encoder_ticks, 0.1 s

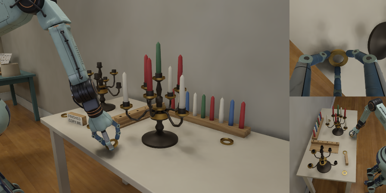R joints 54 59 98 73 22 -63, 362 -413 756, 36 0 -93, 47 -87 18, 48, tips 0 -30 147, 29 17 146, -29 16 146. Torso joints 313. Base. Camera -96 -1118 1172, 66 70 -26, 72 -69 -3
2667,2723,3167,2878,2296,1329,48,0,-30,147,29,17,146,-29,16,146,313,0,0,2048

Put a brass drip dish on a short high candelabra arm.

2690,2727,3214,3103,2357,1084,33,0,-25,145,21,12,144,-21,11,144,313,0,0,2048
